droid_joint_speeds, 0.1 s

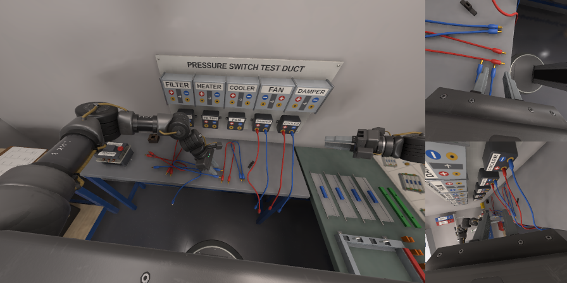R joints 75 81 -87 97 -25 38 139, 533 -407 1115, 42 80 -43, -1 -47 -88, 28. L joints 79 23 -101 99 -50 -2 67, 477 30 934, -5 -47 -88, -100 10 1, 32. Torso joints 838. Base. Head 6 49. Camera 129 7 1531, 66 7 -75, 10 -100 0

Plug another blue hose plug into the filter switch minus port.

[0.00, 0.00, 0.00, -0.01, 0.00, 0.01, 0.00, 0.75, -0.10, -0.04, -0.04, -0.11, 0.06, -0.05, -0.14, 0.71, 0.000, 0.000, 0.000, 0.00, 0.00, 0.00]
